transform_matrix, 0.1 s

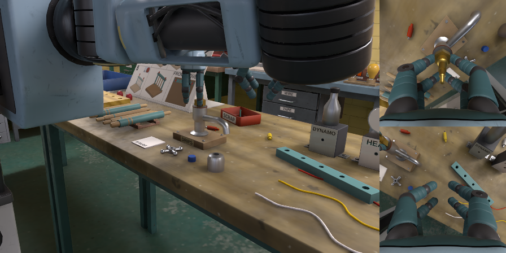R 404 -265 1048, 36 20 -91, 49 -87 0, 19, tips 18 -18 131, 19 18 131, -19 18 131, -19 -18 131. L 432 -25 979, 0 0 -100, -73 -69 0, 21, tips 19 18 131, 19 -19 131, -19 -7 128, -19 5 127. Base. Camera -170 -652 1174, 65 69 -30, 73 -68 1
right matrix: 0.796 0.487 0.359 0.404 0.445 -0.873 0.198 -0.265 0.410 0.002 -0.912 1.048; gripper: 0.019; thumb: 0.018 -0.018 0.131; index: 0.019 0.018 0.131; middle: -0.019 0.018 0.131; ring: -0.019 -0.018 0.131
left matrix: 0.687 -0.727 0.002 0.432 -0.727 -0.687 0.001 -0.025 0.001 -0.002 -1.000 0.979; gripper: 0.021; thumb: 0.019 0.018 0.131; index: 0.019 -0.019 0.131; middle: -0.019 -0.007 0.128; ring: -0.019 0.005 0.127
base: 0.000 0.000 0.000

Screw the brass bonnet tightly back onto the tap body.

right matrix: 0.796 0.487 0.359 0.404 0.445 -0.873 0.198 -0.264 0.409 0.002 -0.912 1.048; gripper: 0.020; middle: -0.019 0.019 0.131; ring: -0.019 -0.019 0.131
left matrix: 0.205 -0.979 0.001 0.442 -0.979 -0.205 0.001 -0.020 -0.001 -0.001 -1.000 0.979; gripper: 0.006; thumb: 0.019 0.001 0.124; index: 0.019 0.005 0.121; middle: -0.019 0.005 0.122; ring: -0.019 -0.006 0.122
